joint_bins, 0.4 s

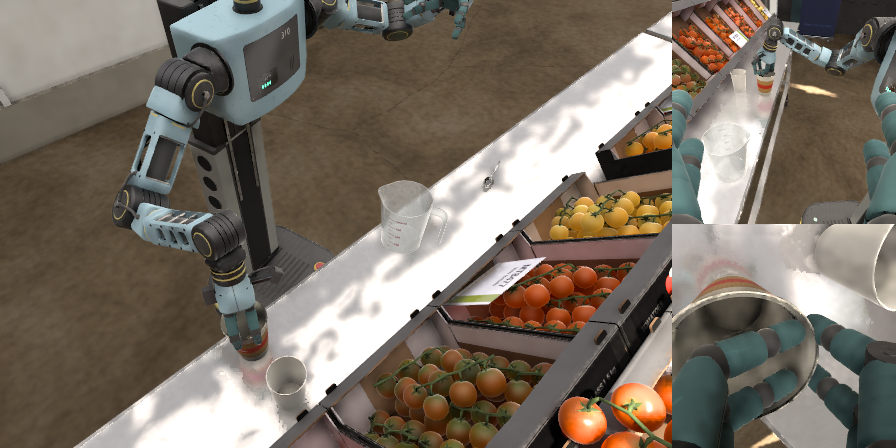R joints -1 47 23 109 -141 102 -147, 427 -515 107, 26 -19 -95, 74 -59 32, 0, tips 18 5 124, 19 19 132, -19 19 131, -19 1 123. L joints 44 54 -6 98 -39 92 -134, 413 212 431, -11 -98 -18, -99 10 5, 112, tips 19 66 131, 19 -66 131, -19 -66 131, -19 66 131. Torso joints 742. Camera 809 -788 907, -37 56 -75, 84 55 0

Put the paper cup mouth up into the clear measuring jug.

134 165 114 142 165 133 156 0 128 128 128 128 128 128 128 128 128 128 128 128 128 128 128 128 128 128 128 255 128 128 128 128 128 128 128 128 128 128 128 128 128
